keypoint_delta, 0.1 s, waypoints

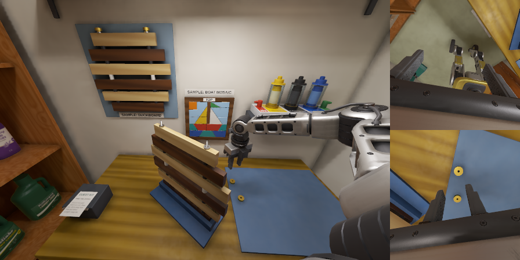R 182 434 466, 1 100 5, 91 -3 41, 39. L -340 134 38, 0 100 0, 85 0 53, 110. Base. Head -32 29. Camera 580, 0 48 88, 100 0 0

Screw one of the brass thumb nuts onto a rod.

R511582519501500484497503493 L500500500 B500500500 E499502
